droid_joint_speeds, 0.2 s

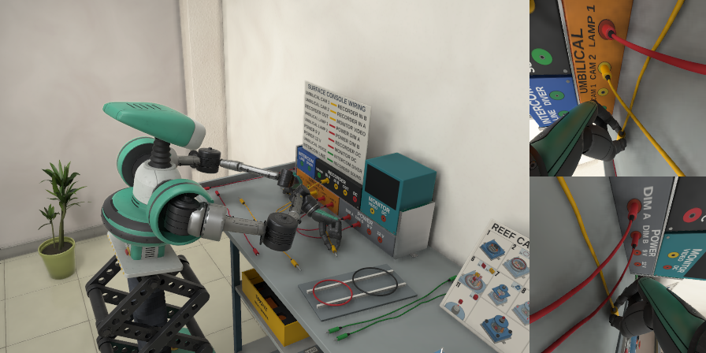R joints 85 28 -86 80 25 -111 51, 590 -257 14, -29 -68 -67, 92 -39 0, 1, tips 15 37 124, 16 60 126, 7 44 66, -10 41 58, -21 41 52. L joints 85 18 -84 69 19 -94 38, 665 187 15, -4 73 -68, -100 -7 -1, 1, tips 15 -35 124, 15 -59 126, 6 -44 65, -10 -41 57, -21 -41 52. Torso joints 196. Base. Camera -275 -1354 948, 43 79 -43, 88 -47 0

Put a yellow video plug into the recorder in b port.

[0.03, 0.18, 0.03, 0.42, 0.00, -0.14, -0.02, 1.00, -0.003, -0.028, 0.015, -0.005, 0.021, 0.012, 0.000, 0.003, -0.007, 0.000, 0.003, -0.005, 0.000, 0.000, 0.000, -0.01, 0.30, 0.04, 0.70, 0.00, -0.31, 0.04, 1.00, -0.001, 0.025, 0.009, -0.006, -0.024, 0.011, 0.000, -0.003, -0.007, -0.002, -0.004, -0.008, -0.001, -0.002, -0.005, 0.001, 0.000, 0.000, 0.00]
